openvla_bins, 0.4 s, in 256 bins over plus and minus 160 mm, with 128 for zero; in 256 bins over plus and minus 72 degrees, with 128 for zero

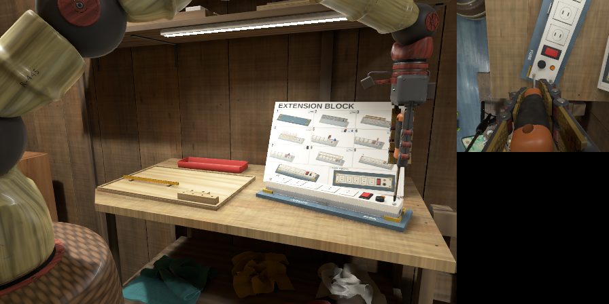R 385 12 688, 2 98 21, 31 -21 93, 26. Base. Camera 1130, -2 -98 -21

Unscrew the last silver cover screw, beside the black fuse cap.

124 129 127 130 214 147 0 128 128 128
